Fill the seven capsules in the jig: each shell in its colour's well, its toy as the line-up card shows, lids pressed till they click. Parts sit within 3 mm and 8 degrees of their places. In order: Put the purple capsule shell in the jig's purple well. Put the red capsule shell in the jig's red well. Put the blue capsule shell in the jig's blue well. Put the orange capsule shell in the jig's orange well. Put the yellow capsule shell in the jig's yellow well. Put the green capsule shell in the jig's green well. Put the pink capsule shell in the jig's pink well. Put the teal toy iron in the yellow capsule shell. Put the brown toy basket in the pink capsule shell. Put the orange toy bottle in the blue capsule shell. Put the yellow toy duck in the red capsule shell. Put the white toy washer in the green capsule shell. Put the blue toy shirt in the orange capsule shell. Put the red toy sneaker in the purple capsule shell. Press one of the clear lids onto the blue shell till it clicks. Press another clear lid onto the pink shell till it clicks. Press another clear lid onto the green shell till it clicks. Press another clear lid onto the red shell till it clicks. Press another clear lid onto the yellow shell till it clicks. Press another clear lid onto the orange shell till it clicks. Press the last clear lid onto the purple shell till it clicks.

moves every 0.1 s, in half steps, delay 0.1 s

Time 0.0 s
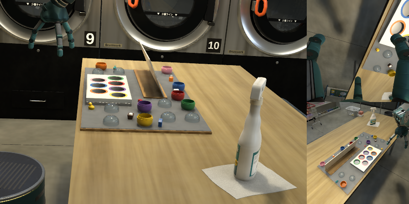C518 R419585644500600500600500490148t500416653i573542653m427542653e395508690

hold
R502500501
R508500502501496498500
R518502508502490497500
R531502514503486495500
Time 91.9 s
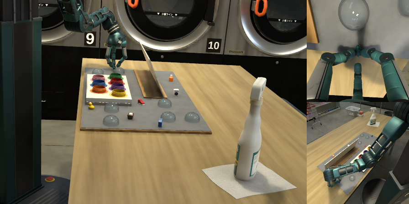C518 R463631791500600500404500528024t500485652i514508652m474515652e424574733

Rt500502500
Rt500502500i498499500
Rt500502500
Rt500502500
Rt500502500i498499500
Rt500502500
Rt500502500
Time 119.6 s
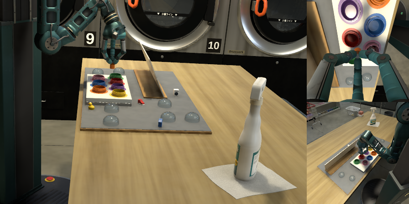C518 R466607705500600501409500542008t500488652i510506652m489506652e403589685

R470516461499538502500
R472516465500538500500
R474518466500536500500
R476520470499534502500
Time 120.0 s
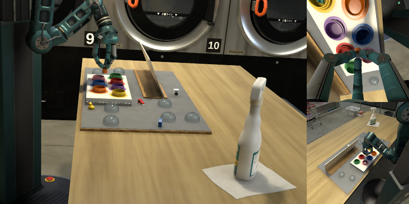C518 R459611696500600500424500565008t500488652i510506652m489506652e396588682

R480522474499530502500
R489514484500520500500
hold
hold
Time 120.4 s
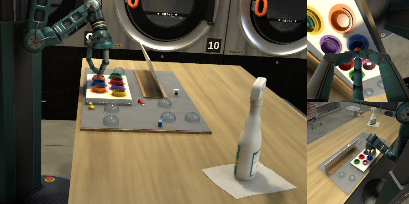C518 R455614691500600500439500579008t500488652i510506652m489506652e391587680

hold
R499518502
R499538502
R500544500
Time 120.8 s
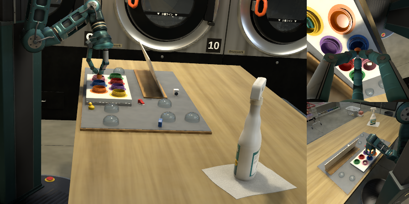C518 R455616691500600500440500580008t500488652i510506652m489506652e390587680

R500538500
R500522500
hold
R500500500
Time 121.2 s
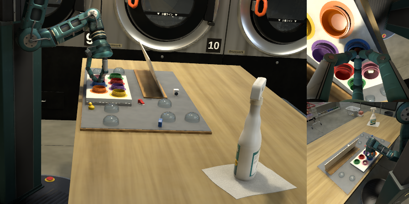C518 R455624691500600500440500580008t500488652i510506652m489506652e387586678

hold
R500500500t500498501i501501500m498501501
hold
Rt500498501
Rt500499500i501501500
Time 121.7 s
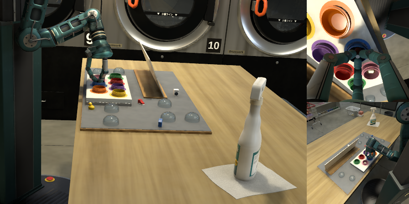C518 R455624691500600500440500580010t500487653i511506652m488507652e387586678

hold
Rm501500500
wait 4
R501476503
R501452505
